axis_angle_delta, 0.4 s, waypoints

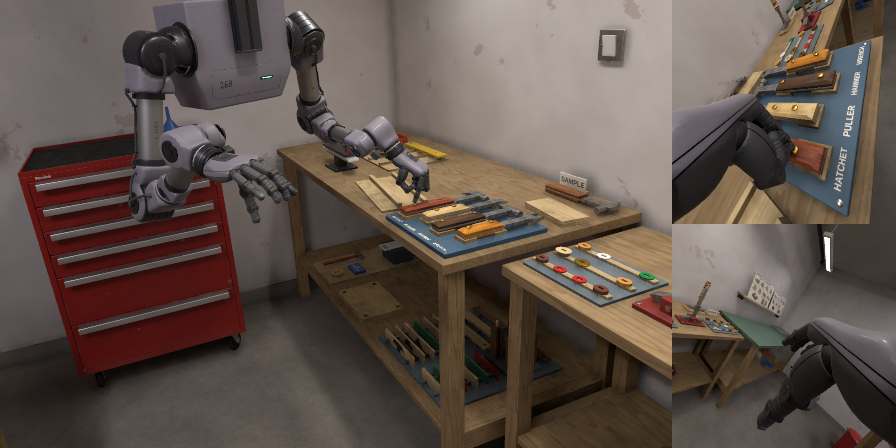R 494 -250 276, 53 18 -83, 82 13 56, 96, tips 15 -12 123, 26 105 124, 5 106 125, -16 106 122, -40 102 103. L 292 385 65, 0 0 -100, -90 -43 0, 0, tips 21 -44 80, 20 -47 124, 5 -44 75, -11 -40 67, -27 -38 59. Base. Camera 1311 -785 606, -71 60 -36, 67 74 -8

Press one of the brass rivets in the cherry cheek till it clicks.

left position: 0.0 0.1 -1.5; thumb: 0.0 0.0 0.0; index: 0.0 0.2 0.0; middle: 0.0 0.0 0.0; ring: 0.0 0.0 0.0; little: 0.0 0.0 0.1
base: 0.0 0.0 0.0
